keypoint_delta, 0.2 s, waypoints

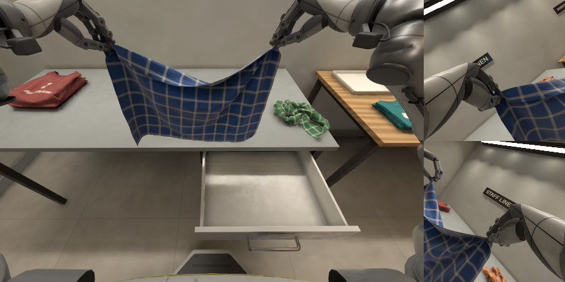R 168 133 444, -38 77 52, -46 -64 62, 0, tips 18 48 135, 28 57 136, 6 52 134, -12 51 132. L -257 131 428, 20 76 61, -24 65 -73, 0, tips 18 -44 133, 25 -61 135, 6 -59 135, -11 -55 131. Base. Head 0 49. Camera 1367, 0 75 66, 100 0 0

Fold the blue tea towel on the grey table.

R504508500499500501499500501t502518492i495485494m500498499r500501500 L498508502499500499499500499t501487495i498509496m500505498r500500500 B500500500 E500500
